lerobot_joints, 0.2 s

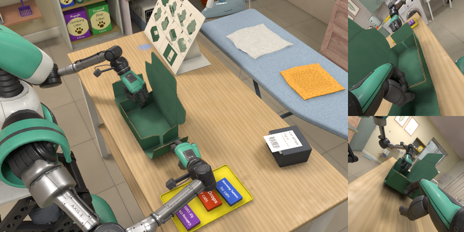R joints 36 62 -32 90 129 -71 -81, 468 -234 53, 5 46 -89, 9 88 46, 38, tips 15 28 124, 21 81 125, 4 80 125, -9 35 64, -20 35 59. L joints 34 38 -24 114 70 -82 -32, 454 117 46, 4 -2 -100, -30 95 -3, 12, tips 17 -20 125, 17 -27 94, 5 -66 126, -14 -69 123, -15 -50 102. Torso joints 233. Base. Camera 131 -896 1026, 31 63 -71, 88 -47 -3
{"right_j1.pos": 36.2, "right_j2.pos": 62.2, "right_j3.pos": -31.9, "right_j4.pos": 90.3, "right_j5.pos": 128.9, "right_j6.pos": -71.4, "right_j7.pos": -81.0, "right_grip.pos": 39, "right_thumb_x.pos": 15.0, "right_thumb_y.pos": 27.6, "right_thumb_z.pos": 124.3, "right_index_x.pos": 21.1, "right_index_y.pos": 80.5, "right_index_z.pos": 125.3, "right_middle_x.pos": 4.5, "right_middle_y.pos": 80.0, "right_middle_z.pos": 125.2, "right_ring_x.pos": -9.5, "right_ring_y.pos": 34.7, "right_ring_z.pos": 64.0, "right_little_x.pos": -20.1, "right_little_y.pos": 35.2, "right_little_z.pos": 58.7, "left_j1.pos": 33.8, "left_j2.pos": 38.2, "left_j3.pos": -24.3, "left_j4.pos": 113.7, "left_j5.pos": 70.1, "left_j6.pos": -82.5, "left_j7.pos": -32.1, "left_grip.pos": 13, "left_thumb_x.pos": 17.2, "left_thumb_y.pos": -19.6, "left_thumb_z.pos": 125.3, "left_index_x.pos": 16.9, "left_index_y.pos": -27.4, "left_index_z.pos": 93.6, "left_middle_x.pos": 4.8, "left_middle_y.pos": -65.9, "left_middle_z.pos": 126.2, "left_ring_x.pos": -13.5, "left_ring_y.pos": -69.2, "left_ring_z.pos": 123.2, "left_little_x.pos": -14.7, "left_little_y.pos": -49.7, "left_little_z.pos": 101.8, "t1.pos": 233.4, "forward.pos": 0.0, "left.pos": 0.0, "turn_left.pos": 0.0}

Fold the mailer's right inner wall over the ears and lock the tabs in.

{"right_j1.pos": 36.2, "right_j2.pos": 59.2, "right_j3.pos": -33.2, "right_j4.pos": 90.9, "right_j5.pos": 126.6, "right_j6.pos": -68.9, "right_j7.pos": -80.1, "right_grip.pos": 39, "right_thumb_x.pos": 14.8, "right_thumb_y.pos": 27.2, "right_thumb_z.pos": 124.3, "right_index_x.pos": 21.0, "right_index_y.pos": 80.5, "right_index_z.pos": 125.3, "right_middle_x.pos": 3.5, "right_middle_y.pos": 80.9, "right_middle_z.pos": 125.2, "right_ring_x.pos": -9.9, "right_ring_y.pos": 34.1, "right_ring_z.pos": 63.7, "right_little_x.pos": -19.3, "right_little_y.pos": 35.3, "right_little_z.pos": 59.1, "left_j1.pos": 34.1, "left_j2.pos": 37.5, "left_j3.pos": -25.2, "left_j4.pos": 111.1, "left_j5.pos": 70.2, "left_j6.pos": -82.9, "left_j7.pos": -32.7, "left_grip.pos": 6, "left_thumb_x.pos": 20.3, "left_thumb_y.pos": -25.3, "left_thumb_z.pos": 124.9, "left_index_x.pos": 19.9, "left_index_y.pos": -35.4, "left_index_z.pos": 95.6, "left_middle_x.pos": 3.8, "left_middle_y.pos": -54.9, "left_middle_z.pos": 124.2, "left_ring_x.pos": -13.5, "left_ring_y.pos": -63.2, "left_ring_z.pos": 121.2, "left_little_x.pos": -25.7, "left_little_y.pos": -52.7, "left_little_z.pos": 104.8, "t1.pos": 232.8, "forward.pos": 0.0, "left.pos": 0.1, "turn_left.pos": 0.0}
